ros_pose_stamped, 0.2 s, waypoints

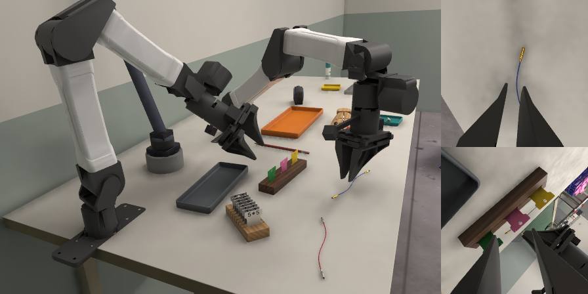R 258 26 72, 77 25 -59, 14 83 54, 40. L 472 19 43, -1 -7 -100, -88 47 -3, 17. Camera 589 -733 409, -46 81 -37, 88 47 -7
right_pose: {position: {x: 0.2582, y: 0.0256, z: 0.0724}, orientation: {x: 0.185, y: 0.872, z: 0.229, w: 0.391}}
right_gripper: {position: 0.0403}
left_pose: {position: {x: 0.4721, y: 0.0188, z: 0.0432}, orientation: {x: 0.513, y: -0.857, z: 0.030, w: 0.022}}
left_gripper: {position: 0.0172}

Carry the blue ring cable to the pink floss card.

right_pose: {position: {x: 0.2576, y: 0.0254, z: 0.0724}, orientation: {x: 0.184, y: 0.874, z: 0.227, w: 0.389}}
left_pose: {position: {x: 0.4709, y: 0.0178, z: 0.0270}, orientation: {x: 0.511, y: -0.859, z: 0.027, w: 0.025}}
